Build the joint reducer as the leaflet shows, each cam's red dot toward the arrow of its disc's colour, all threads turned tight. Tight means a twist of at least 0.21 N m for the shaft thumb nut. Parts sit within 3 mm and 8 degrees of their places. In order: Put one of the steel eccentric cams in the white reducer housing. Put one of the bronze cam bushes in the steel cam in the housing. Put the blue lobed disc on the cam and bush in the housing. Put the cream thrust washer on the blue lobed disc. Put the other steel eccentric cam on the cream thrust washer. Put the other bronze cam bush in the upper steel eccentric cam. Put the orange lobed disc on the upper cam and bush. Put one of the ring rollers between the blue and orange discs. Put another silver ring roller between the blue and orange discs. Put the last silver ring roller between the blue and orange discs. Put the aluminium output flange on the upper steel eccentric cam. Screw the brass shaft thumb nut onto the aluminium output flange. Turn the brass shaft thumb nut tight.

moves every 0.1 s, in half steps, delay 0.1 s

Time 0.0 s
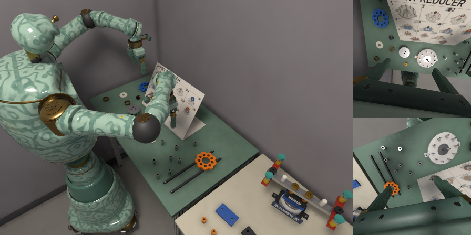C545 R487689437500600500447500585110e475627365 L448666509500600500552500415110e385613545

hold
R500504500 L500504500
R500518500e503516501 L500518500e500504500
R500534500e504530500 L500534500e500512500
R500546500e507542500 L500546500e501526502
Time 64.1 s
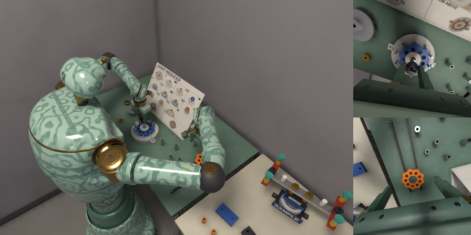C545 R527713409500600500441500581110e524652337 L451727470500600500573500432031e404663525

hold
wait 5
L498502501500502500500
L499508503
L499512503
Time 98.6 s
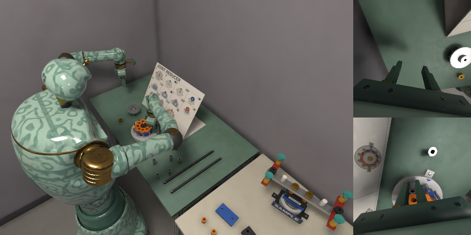C545 R467741465500600500469500405017e494680397 L411725554500600500520500402052e345664525

R499500498500500500500
L499500498
R500494500 L501500494
R502474499 L512500478500506500500
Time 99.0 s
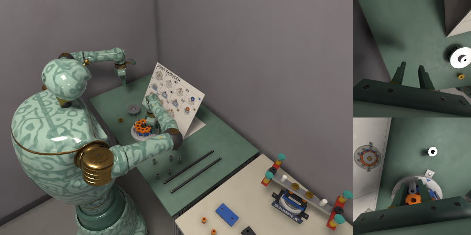C545 R467742465500600500470500405030e494680397 L411725554500600500520500402033e345664525

R506452491 L528502454500512500500
R532448464 L546504426500520500500
R557458433 L560506403500526500500
R575472413 L568508394500530500500
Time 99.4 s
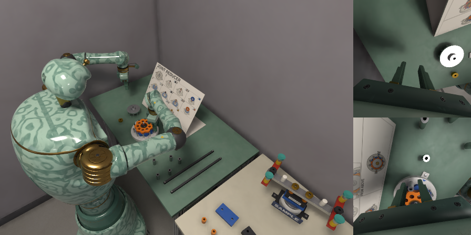C545 R472733460500600500470500405030e497676394 L419726542500600500509500400033e347665526

R579484408 L566508395500528500500
R581488407 L564508396500528500500
R581488407 L566506397499528498500
R580488405 L566506395497528499500
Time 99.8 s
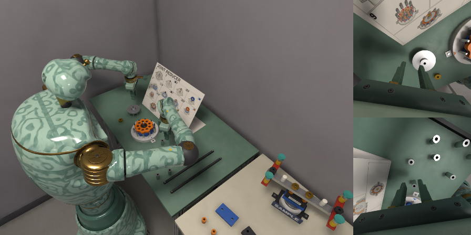C545 R489729441500600501470501405030e508672373 L433728520500600501487501401033e359667527

R581490404 L565508393498530501500
R583490406 L564508396500530500500
R579490408 L564506396499528498500
R575490413 L564506396499528498500
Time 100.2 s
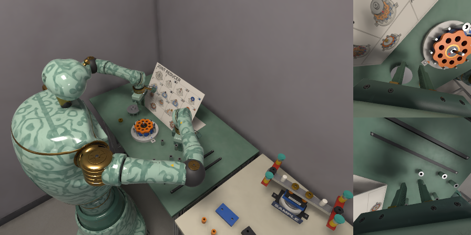C545 R507727420500600501470501405030e512668350 L447729497499600500466500406033e378670525

R568490420 L564508396500528500500
R552492439 L566508397500528500500
R533494463 L566506395499528498500
R514496484 L564508396499528498500
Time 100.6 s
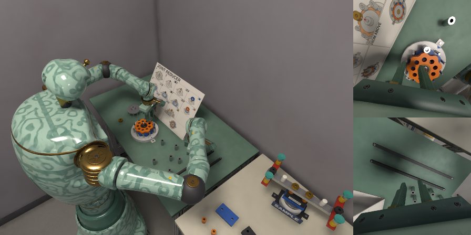C545 R520725405500600501470500405030e510665334 L462731474499600500447500415033e400672516

L564508399499528498500
R499500498 L562506402499528498500
L555506411499526498500
L540504435501518497500
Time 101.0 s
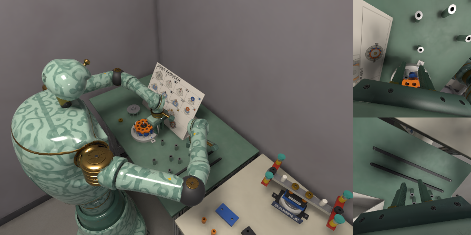C545 R521725404500600500470500405030e510665333 L475733452499600500430499428033e419674501

L527502460501510497500
L513506483499504498500
L504508495
hold
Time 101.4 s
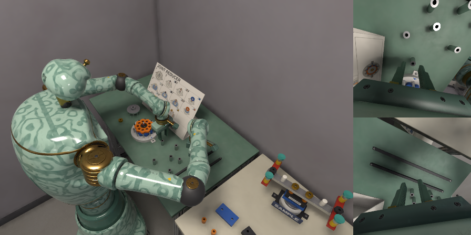C545 R521725404500600500470500405030e510665333 L480734444499600500426500433033e426675492

hold
L498500501
hold
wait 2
L498514497
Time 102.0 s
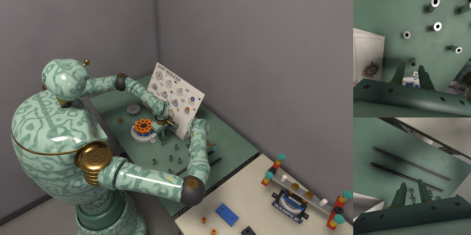C545 R521725404500600500470500405030e510665332 L480735444500600500426500433033e425676492

L496532493
L496544493
L495544496
L497536499
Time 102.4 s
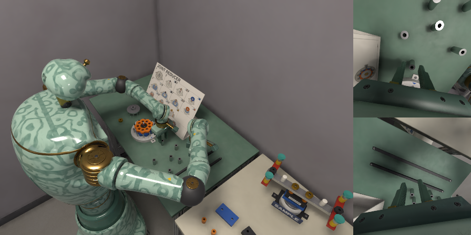C545 R521725404500600500470500405030e510665333 L480741443500600500426500433033e425679491

L498528501
L500514500
hold
hold
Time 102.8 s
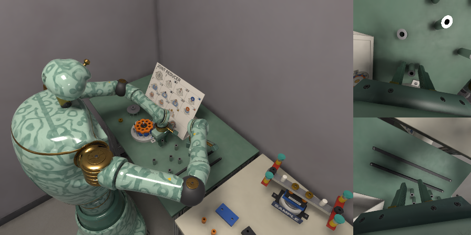C545 R521725404500600500470500405030e510665333 L480747444500600500426500433033e424683490

hold
L499498498500502500467
hold
L500498500500500500500
L498500501
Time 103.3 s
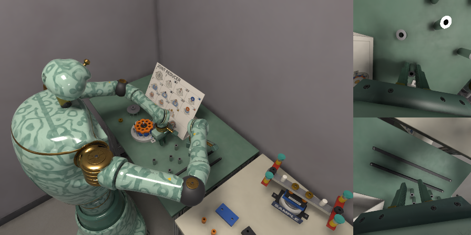C545 R521725404500600500470500405030e510665333 L480747443500600500425500434017e424683490

L495490503
L489472505500502500500
L473452517500504500500
L447436533500508500500
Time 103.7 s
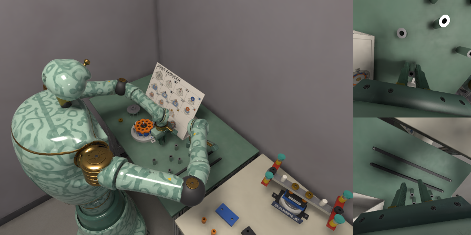C545 R521725404500600500470500405030e510665333 L479744444500600500425500434017e424682491

R498498501 L432432543500510500500
L431438544501510502500
L444462535499508503500e460476546
L467496519e476504522
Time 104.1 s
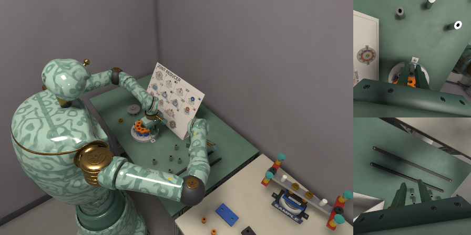C545 R521725404500600500470500405030e510665333 L466731452501600500421501439017e415673505

L485512507501502502500
L497508502501502502500
hold
hold
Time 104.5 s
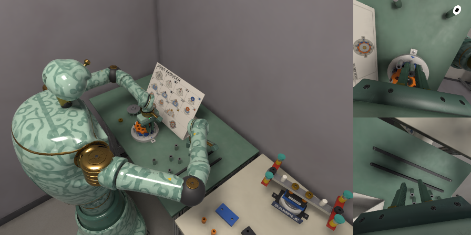C545 R521725404500600500470500405030e510665333 L462731455500600500419500441017e412673508

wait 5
L497506499
L497512499
L499512498
L500510500
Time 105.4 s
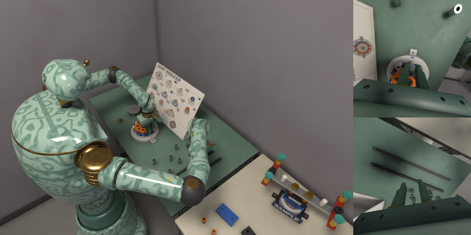C545 R521725404500600500470500405030e510665333 L462733455500600500419500441017e412675507

L497506502
L495504503
L498512501
L499518498
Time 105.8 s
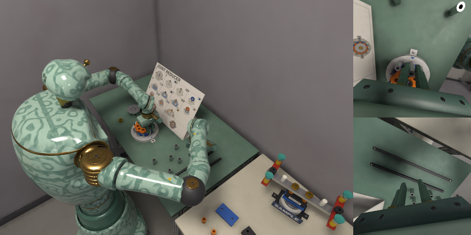C545 R521725404500600500470500405030e510665333 L461734455500600500419500441017e411676508

L499514498
hold
hold
hold
